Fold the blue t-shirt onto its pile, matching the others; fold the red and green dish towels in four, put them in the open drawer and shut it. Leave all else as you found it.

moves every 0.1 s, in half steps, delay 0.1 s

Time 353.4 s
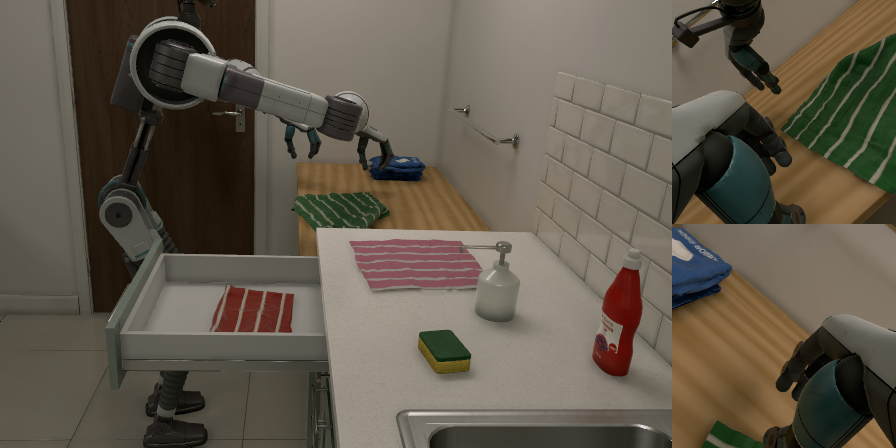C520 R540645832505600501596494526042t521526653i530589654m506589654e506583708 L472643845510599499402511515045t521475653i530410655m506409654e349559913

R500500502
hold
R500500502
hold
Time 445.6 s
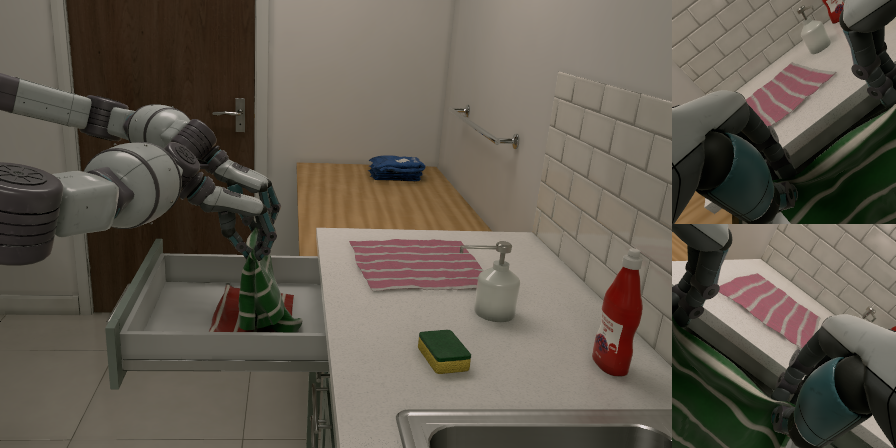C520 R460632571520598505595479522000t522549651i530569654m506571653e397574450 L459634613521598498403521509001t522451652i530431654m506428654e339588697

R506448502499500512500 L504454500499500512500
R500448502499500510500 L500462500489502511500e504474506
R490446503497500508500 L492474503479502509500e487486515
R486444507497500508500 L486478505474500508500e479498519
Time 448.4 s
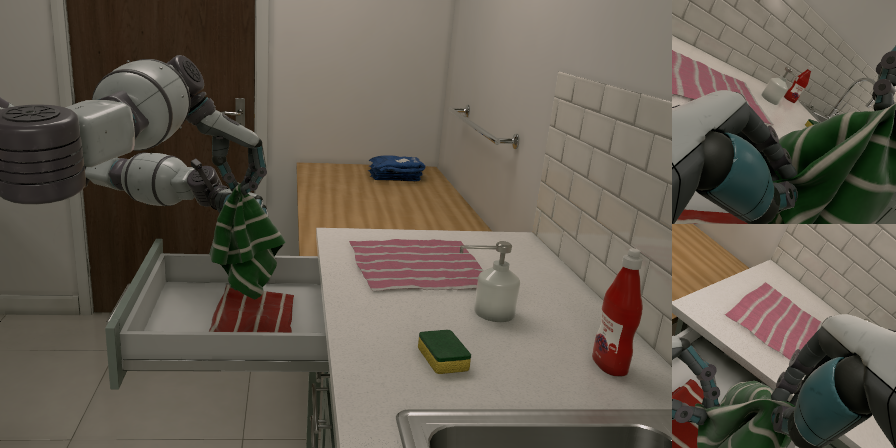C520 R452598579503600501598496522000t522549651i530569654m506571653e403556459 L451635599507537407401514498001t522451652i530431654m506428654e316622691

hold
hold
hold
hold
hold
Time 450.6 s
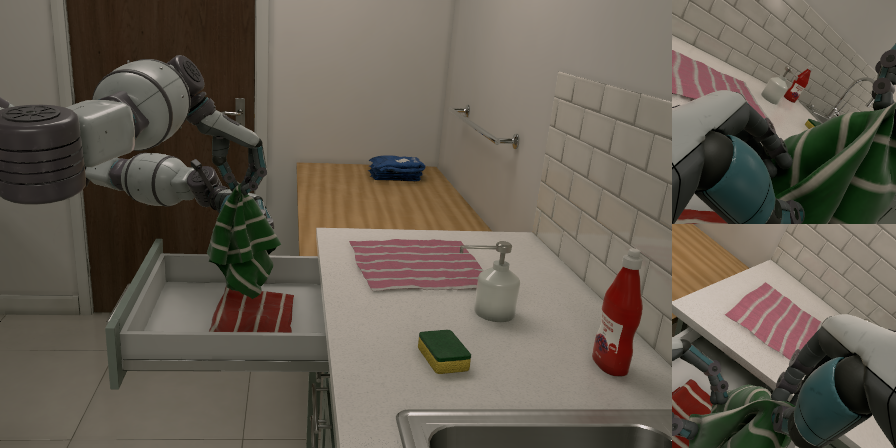C520 R452598579503600501598496522000t522549651i530569654m506571653e403556459 L451635598507537407401514498042t521473653i530411655m506411655e316622691

Lt500509500i500492500m500491500
hold
hold
hold
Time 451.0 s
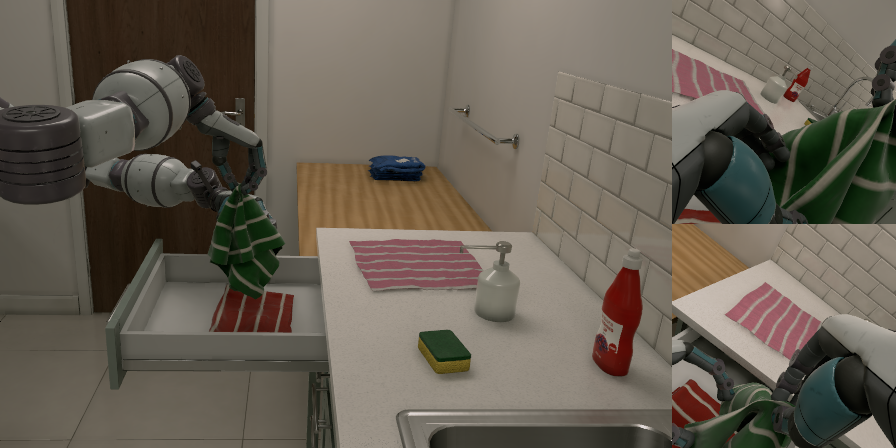C520 R452598579503600501598496522000t522549651i530569654m506571653e403556459 L451635597507537407401514498061t521483653i530402655m506401655e317622690

hold
hold
hold
hold
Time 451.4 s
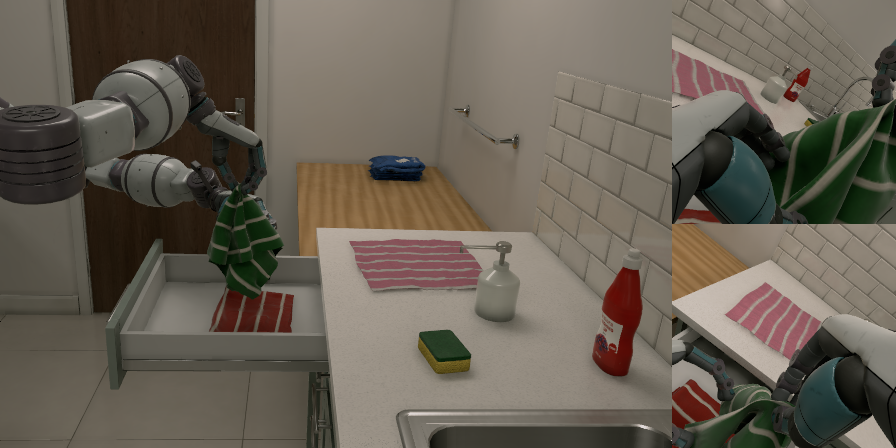C520 R452598579503600501598496522000t522549651i530569654m506571653e403556459 L451635597507537407401514498062t521483653i530401655m506401655e317622690

hold
hold
hold
hold
hold
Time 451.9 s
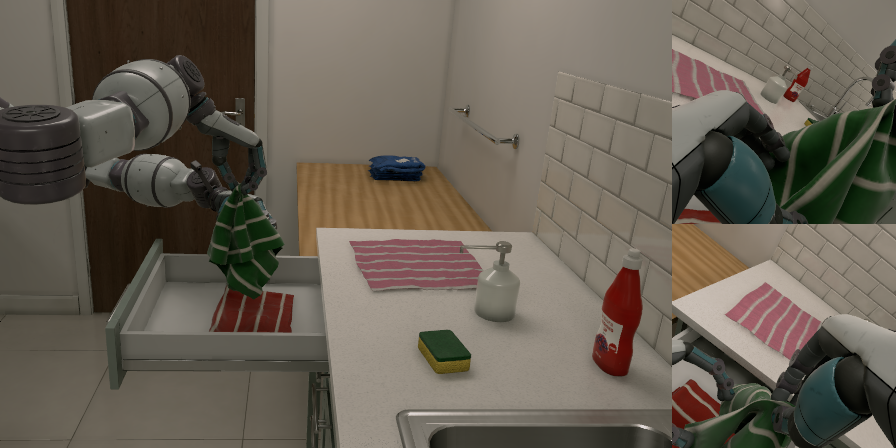C520 R452598579503600501598496522000t522549651i530569654m506571653e403556459 L451635597507537407401514498062t521483653i530401655m506401655e317622690

hold
hold
L490498499t500501500i500498500m500499500
L480496499
L474496502i500499500
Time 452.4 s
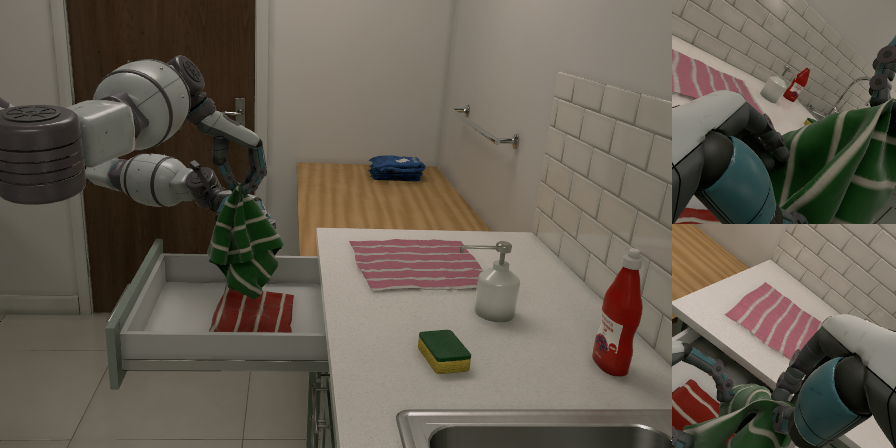C520 R452598579503600501598496522000t522549651i530569654m506571653e403556459 L450635597507537407401514498063t521484653i530400655m506400655e316622691

L474494502
L480496497
L484496493
L485498491
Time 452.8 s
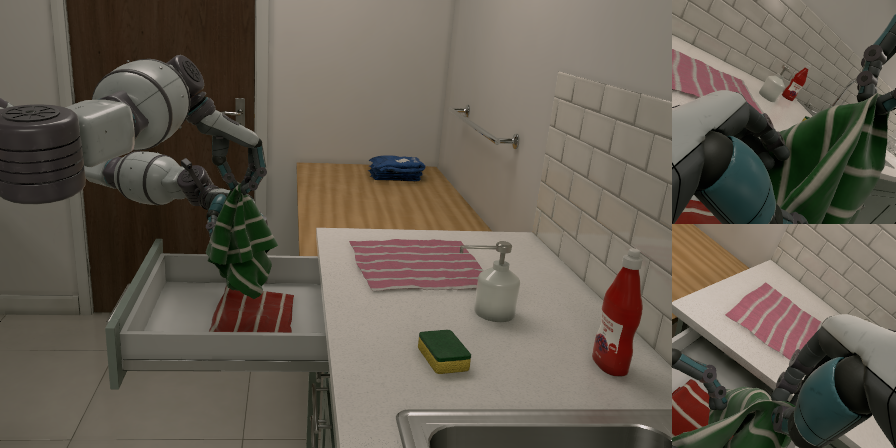C520 R452598579503600501598496522000t522549651i530569654m506571653e403556459 L445634597507537407401514498064t521484653i530400655m506400655e313621694

L485498491500500500500
L489500491
L495500488
L501502486
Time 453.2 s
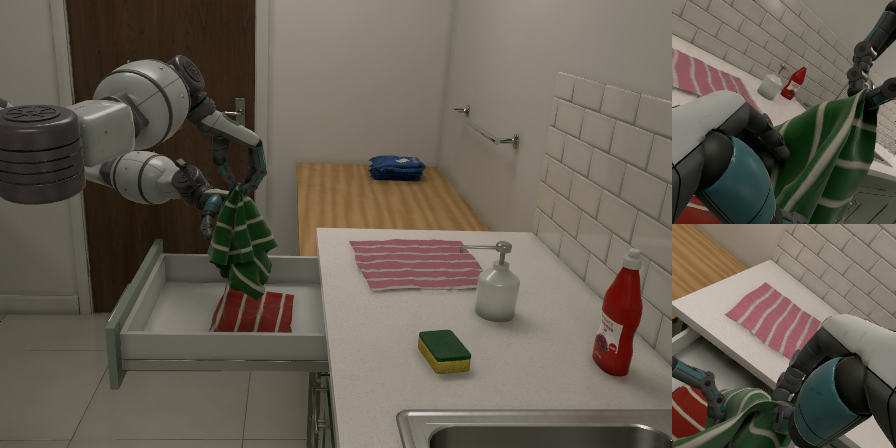C520 R452598579503600501598496522000t522549651i530569654m506571653e403556459 L443634595508537407401514498064t521484653i530400655m506400655e311620695

L501502486e508494501
hold
L500500498
hold
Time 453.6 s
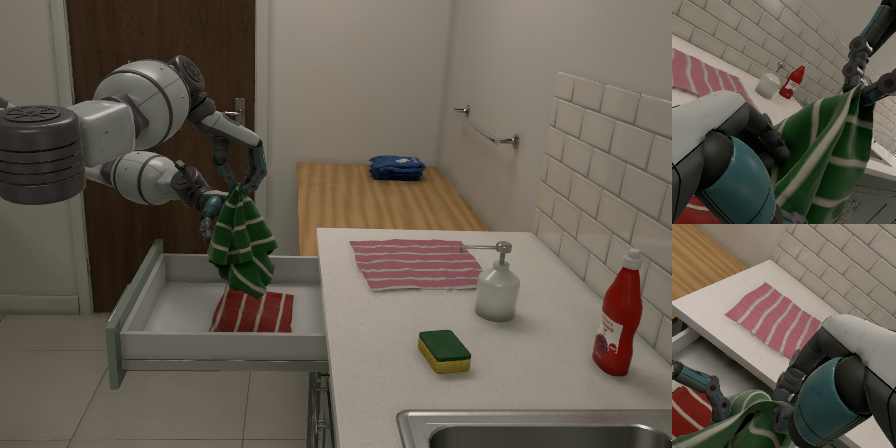C520 R452598579503600501598496522000t522549651i530569654m506571653e403557459 L443634593507537407401514498064t521484653i530400655m506400655e312619695

hold
hold
hold
hold
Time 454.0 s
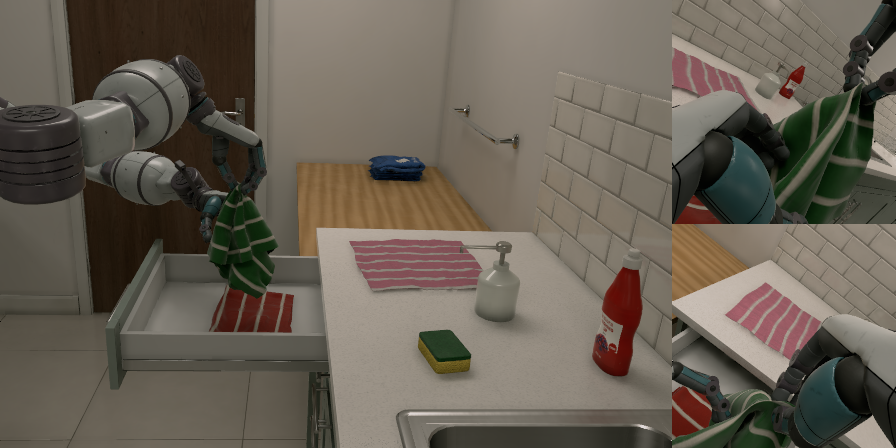C520 R452598579503600501598496522000t522549651i530569654m506571653e403556459 L443634593507537407401514498064t521484653i530400655m506400655e312620695

hold
hold
hold
hold
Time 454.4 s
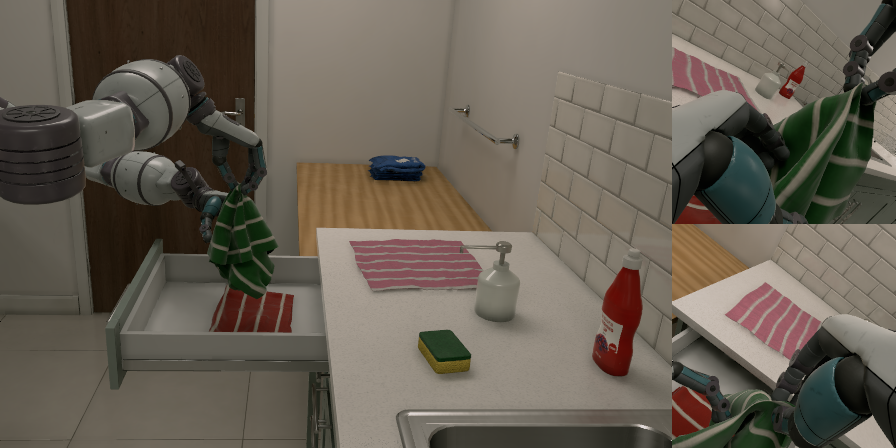C520 R452598579503600501598496522000t522549651i530569654m506571653e403556459 L443634593507537407401514498064t521484653i530400655m506400655e312620695

hold
hold
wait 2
L496490498
L494484496t500498500i500502500m500502500
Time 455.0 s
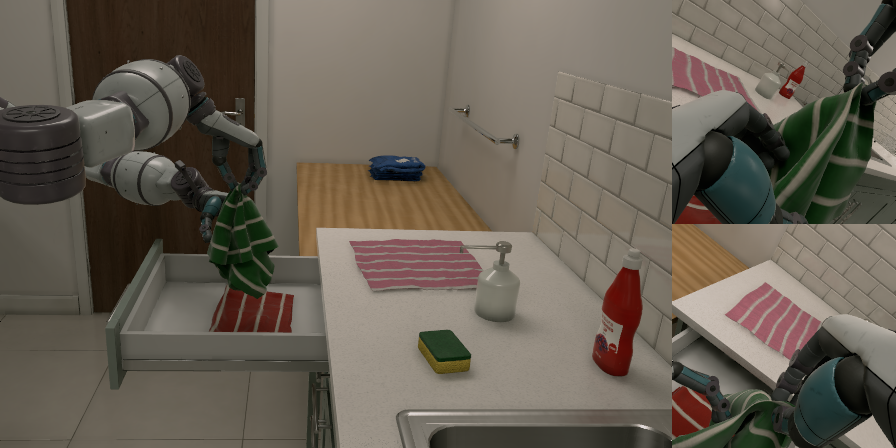C520 R452598579503600501598496522000t522549651i530569654m506571653e403557459 L443634592507537407401514498064t521484653i530400655m506400655e312620695

L494486496t500497500m500501500
Lt500492499i500505499m500503499
Lt500499500i500501500m500502500
hold
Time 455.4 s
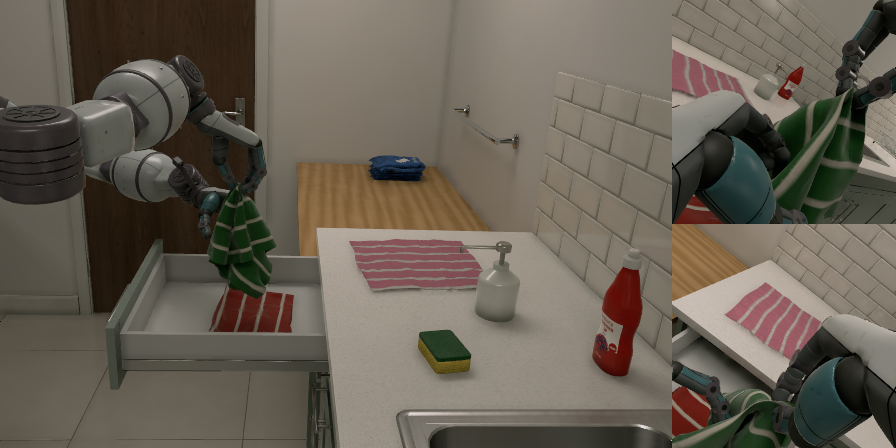C520 R452598579503600501598496522000t522549651i530569654m506571653e403556459 L442632592507537407401514498056t521479653i530403654m506402654e312618696

Lt500500501i500502500m500502500
Lt500497500m500501500
Lt501492499i500505499m500502499
Lt500499499i500500501m499500500
